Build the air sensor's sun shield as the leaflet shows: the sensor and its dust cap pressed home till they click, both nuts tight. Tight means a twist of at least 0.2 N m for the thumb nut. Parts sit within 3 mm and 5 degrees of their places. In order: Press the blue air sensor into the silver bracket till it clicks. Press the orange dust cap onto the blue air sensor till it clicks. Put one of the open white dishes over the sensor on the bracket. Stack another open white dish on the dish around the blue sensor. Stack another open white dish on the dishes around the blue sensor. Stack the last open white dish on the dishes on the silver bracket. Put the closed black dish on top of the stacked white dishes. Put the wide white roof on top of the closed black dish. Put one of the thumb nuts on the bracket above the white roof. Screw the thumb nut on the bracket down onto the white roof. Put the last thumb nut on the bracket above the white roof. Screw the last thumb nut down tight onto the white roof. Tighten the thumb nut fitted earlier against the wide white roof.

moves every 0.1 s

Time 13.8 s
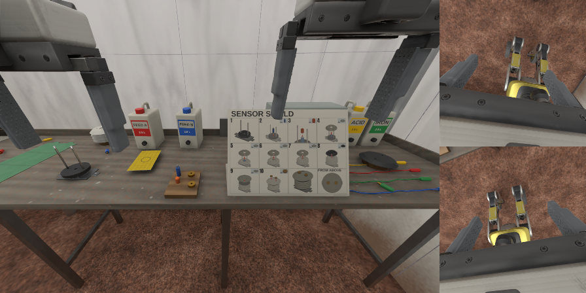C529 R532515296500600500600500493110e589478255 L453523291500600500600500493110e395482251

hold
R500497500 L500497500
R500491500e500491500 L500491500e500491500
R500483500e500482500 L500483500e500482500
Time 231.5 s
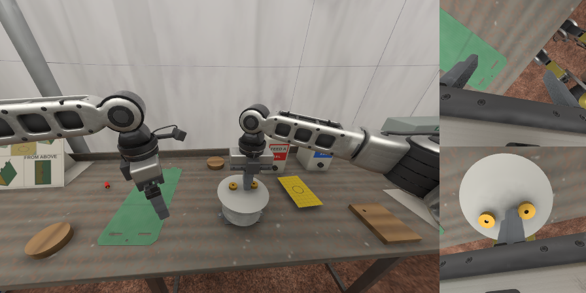C529 R520583334500600499600500503000e581535296 L462572316508600504544500410110e392519285

R504499517501487500500
R507499515501487500500
R513499513501487499500
R518499509501487499500
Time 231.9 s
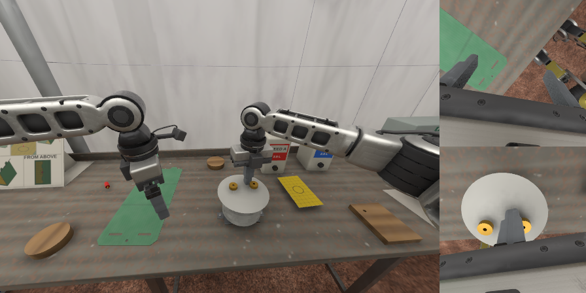C529 R522583340499600500598501522000e579535296 L462572316508600504544500410110e392519285

R520499503501487499500
R517499498500487499500
R514500492499487499500
R511500487499486499500e512497495
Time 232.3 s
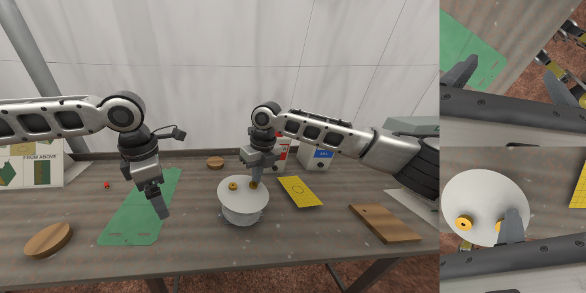C529 R529583339500600501592500540000e584535294 L462572316508600504544500410110e391519285

R507500483499486500500
R504499484499486500500
R498500485499486500500
R492500485499486500500
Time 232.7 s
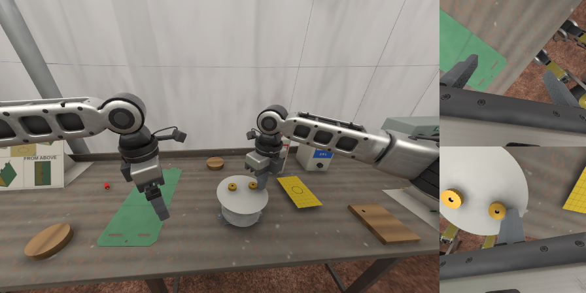C529 R530583334501600500582499557000e588536292 L462573316508600504544500410110e391520285

R485500485499486501500
R483500490500486501500
R483499496500486501500
R482499502500487501500
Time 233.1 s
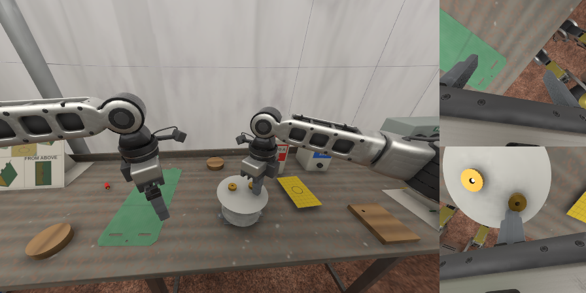C529 R525584330501600499569500572000e586536294 L462573316508600504544500410110e391520286

R481499508501487501500
R485499513502487501500
R491499514501487501500
R494500516501488501500
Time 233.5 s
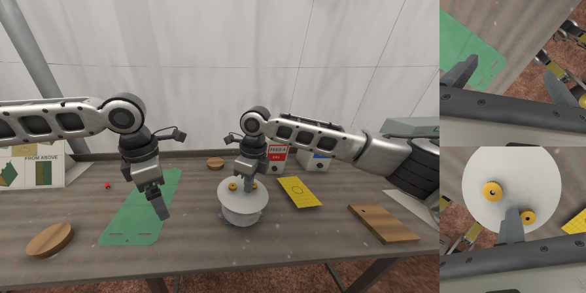C529 R520584333501600498554501584000e581536296 L462573316508600504544500410110e391520286

R494500522502492501500
R495500526
R499500523503500500500
hold
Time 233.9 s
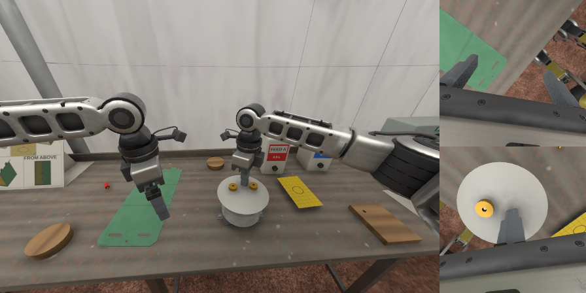C529 R518584339500600499550501586000e577536297 L462573316508600504544500410110e391520285

hold
hold
R500500501500500500534
hold
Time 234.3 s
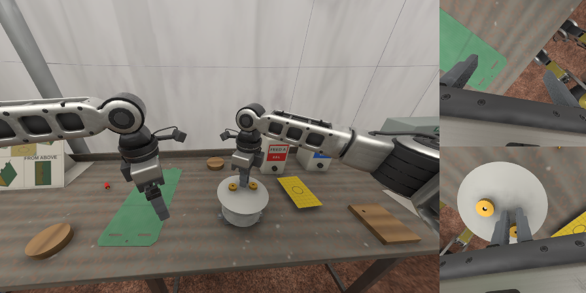C529 R518583339500600500550500587027e577536297 L462573316508600504544500410110e391520285

hold
hold
R502500499
R512501493
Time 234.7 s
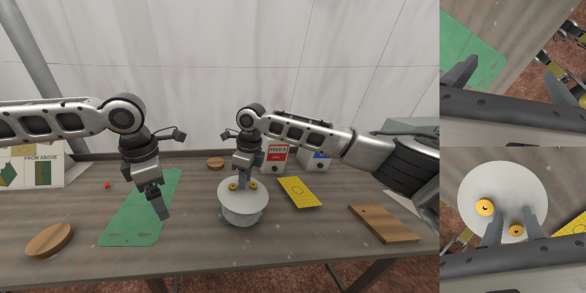C529 R519583339500600500550500587034e577536297 L462573316508600504544500410110e392520285

R522501488e524499491
R518501490
hold
hold
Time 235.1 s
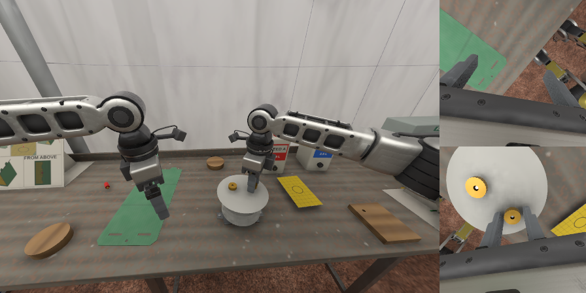C529 R525583335500600500550500587034e584535294 L462572316508600504544500410110e392519285

R499500500500500500466
hold
hold
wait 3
R500500500500524500500
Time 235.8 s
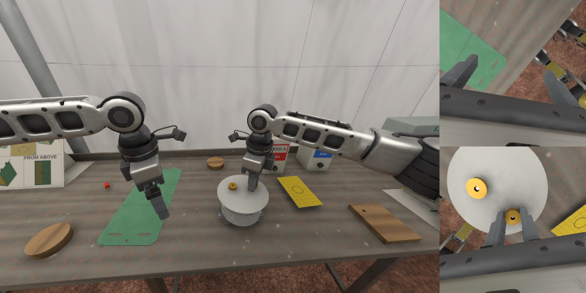C529 R525583335500600500550500587025e584535295 L462572316508600504544500410110e392519285

R500500500500549500500
R500500500500560500500e500499500
R500500500500560500500
R500500500500561500500
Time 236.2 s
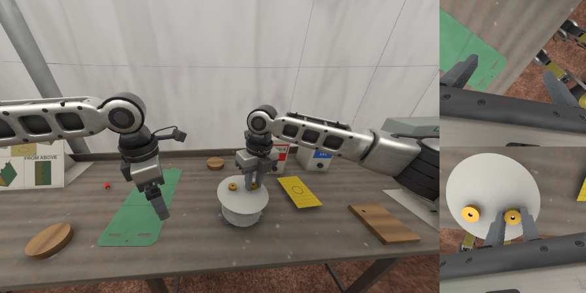C529 R525584335500600500596500527026e584536295 L462573316508600504544500410110e391520285

R500500500500557500500e501498499
R500500500500536500500
R500500500500515500500
hold
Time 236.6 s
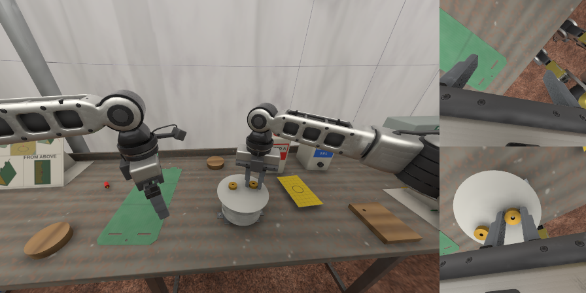C529 R525583335500600500596500473025e584534295 L462572316508600504544500410110e392519285

hold
R500500500500518500500
R500500500500536500500
R500500500500544500500
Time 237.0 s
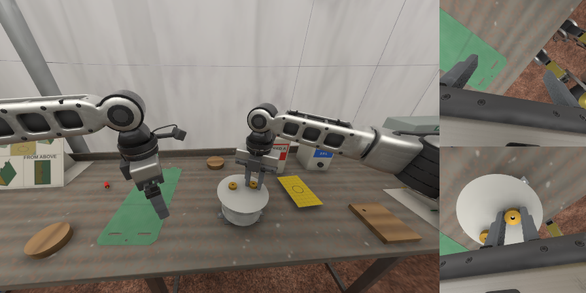C529 R525583335500600500586500450025e584534295 L462572316508600504544500410110e392519285

R500500500501542500500
R500500500501528500500
hold
hold
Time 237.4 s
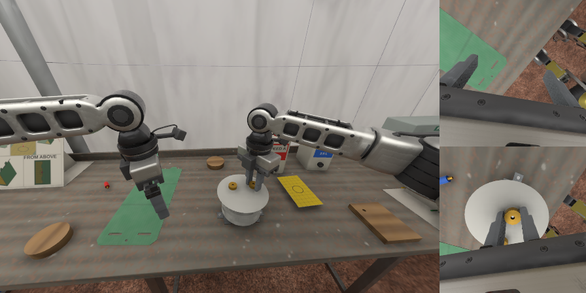C529 R525583335500600500560500420025e584535295 L462572316508600504544500410110e392519285

hold
R500500501500500500515
hold
hold
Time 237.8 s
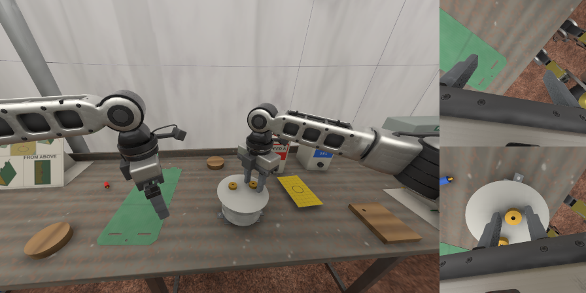C529 R525583336500600500560500420039e584535295 L462572316508600504544500410110e392519285

hold
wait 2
R499489499500498500500
R498479499500494500500e497488501
R494483500500483500500e494488502
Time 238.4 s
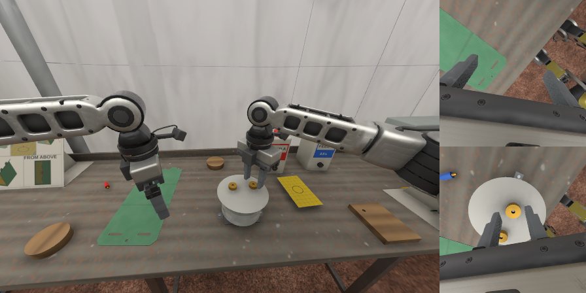C529 R524578335500600500565500424039e583533295 L462572316508600504544500410110e392520285

R489494500499470500500
R486500499499461500500
R485500499500457500500
R485500499500455500500
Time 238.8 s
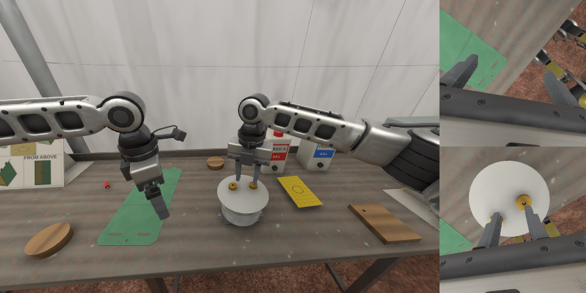C529 R518577335500600500596500472039e579532296 L462572316508600504544500410110e392519285

R485500499500455500500
R485500499500455500500e489497503
R485500499500456500500
R487500499500462500500
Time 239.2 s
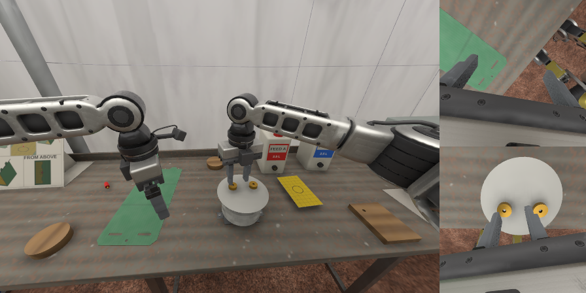C529 R512577335500600500593500536039e574532298 L462572316508600504544500410110e392519285

R489501499500469500500
R493505499500478500500
R495510500500486500500
R498514500500493500500
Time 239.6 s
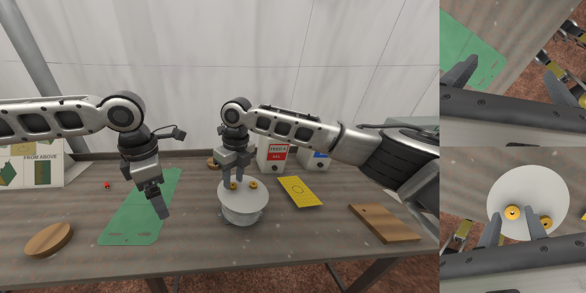C529 R509580335500600500579500562039e571533299 L462572316508600504544500410110e392519285

R499514500500498500460
R500509500
hold
hold
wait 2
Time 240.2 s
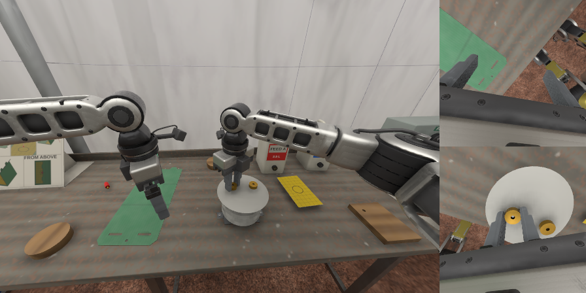C529 R509582335500600500578500562025e571535299 L462572316508600504544500410110e392519286

R500503500500516500500
R500503500500531500500e500497500
R501502500500538500500
R500502500500537500500
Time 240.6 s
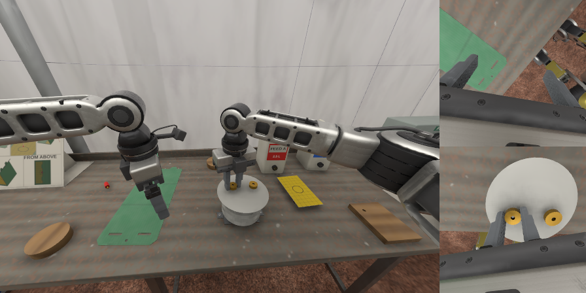C529 R509582335500600500597500526025e571534299 L462572316508600504544500410110e392519285

R500500500500494500500 L500500500
hold
hold
hold
hold
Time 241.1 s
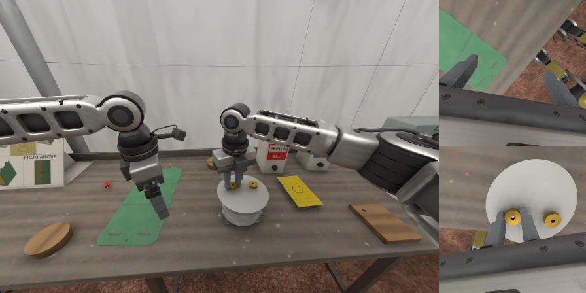C529 R509582335500600500593500538024e571535299 L462572316508600504544500410110e392519285

R500500500500524500500
R500500500500549500500e500498500
R500500500500559500500
R500500500500556500500
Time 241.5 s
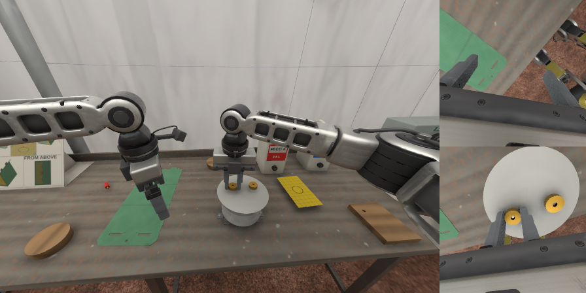C529 R509583335500600500599500484025e571535299 L462573316508600504544500410110e391520285

R500500500500536500500
R500500500500514500500
hold
hold
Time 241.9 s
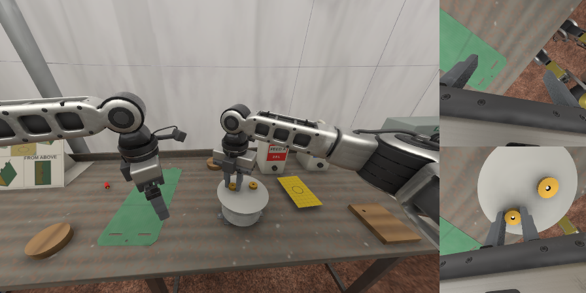C529 R509583335500600500588500453025e571535299 L462573316508600504544500410110e391520285

R499500500500518500500e501495499
R499500500500537500500
R500500500500544500500
R500499500500542501500
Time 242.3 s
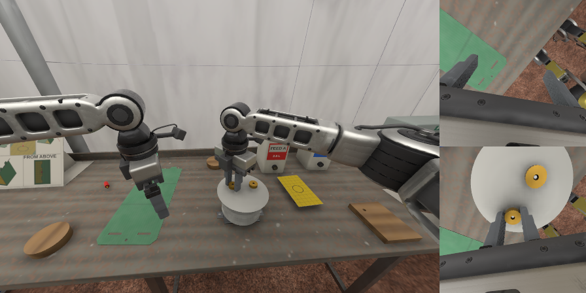C529 R509582334500600499562499422026e571533299 L462572316508600504544500410110e391519285

R500500500501527500500
R500500500501511500500
R499500500500502500500
hold
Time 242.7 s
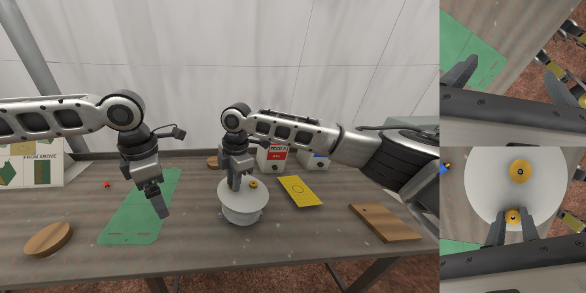C529 R509582334500600500542500409024e571534299 L462572316508600504544500410110e391519285

hold
R500500500500500500522
hold
hold
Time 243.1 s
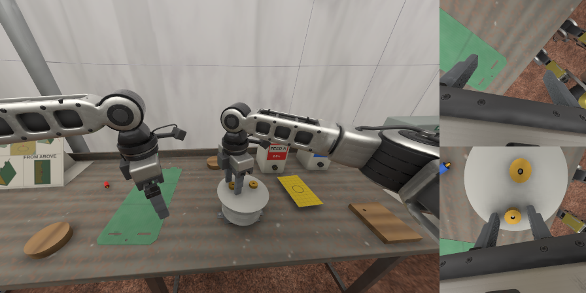C529 R509582334500600500542500409046e571534299 L462572316508600504544500410110e392519285

hold
R500497500
R500486500
R502473497500500500514
R510465487
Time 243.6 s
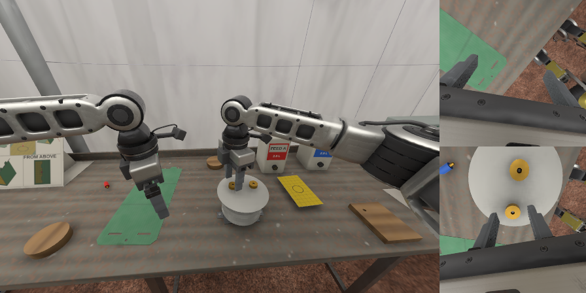C529 R509576334500600500542500409060e571531298 L462572316508600504544500410110e392519285

R519463476
R525466468e532476486
R528470464e535473482
R528472463e534474479
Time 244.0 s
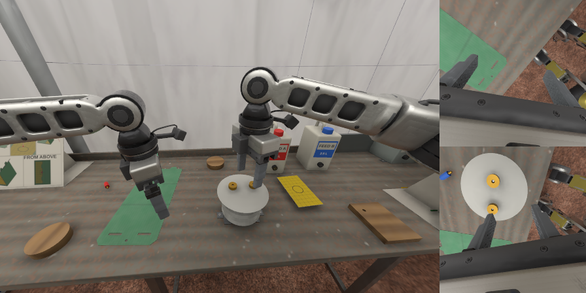C529 R519562321500600501542501409060e584522293 L462572316508600504544500410110e392519285

R527475465e531476477
R521480472e523483481
R515486481e515491487
R508493490
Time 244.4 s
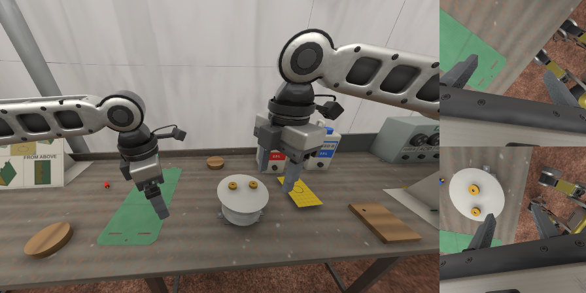C529 R528553310500600501542501409060e594514285 L462572316508600504544500410110e391519285

hold
hold
hold
hold
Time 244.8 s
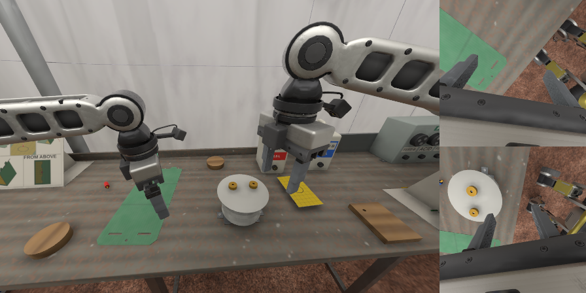C529 R529552309500600500542500409060e594514284 L462572316508600504544500410110e392519285

hold
hold
hold
hold
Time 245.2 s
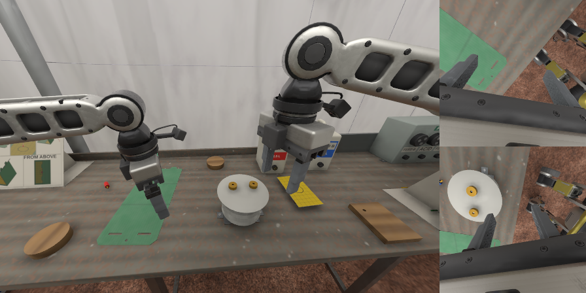C529 R529552309500600500542500409060e594514284 L462572316508600504544500410110e392519285

done
